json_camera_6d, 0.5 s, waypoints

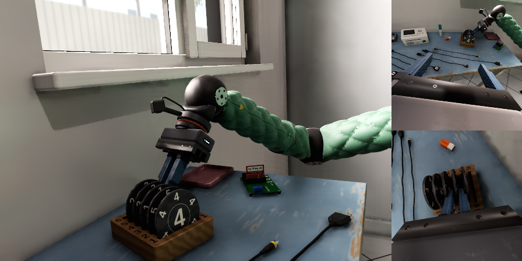R -59 111 587, -39 87 -30, -68 -5 73, 12. L 180 -9 139, -63 33 70, 72 -8 69, 110. Camera 292, -7 -98 -18
{"right": {"position": [-0.059, 0.111, 0.587], "rotation": [-0.625, -0.486, -0.610, -0.678, -0.049, 0.734], "gripper": 0.012}, "left": {"position": [0.180, -0.009, 0.139], "rotation": [-0.280, -0.942, 0.186, 0.723, -0.080, 0.686], "gripper": 0.110}}

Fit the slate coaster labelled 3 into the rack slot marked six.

{"right": {"position": [-0.060, 0.112, 0.586], "rotation": [-0.624, -0.486, -0.611, -0.678, -0.052, 0.734], "gripper": 0.000}, "left": {"position": [0.180, -0.010, 0.139], "rotation": [-0.279, -0.942, 0.185, 0.723, -0.079, 0.686], "gripper": 0.110}}
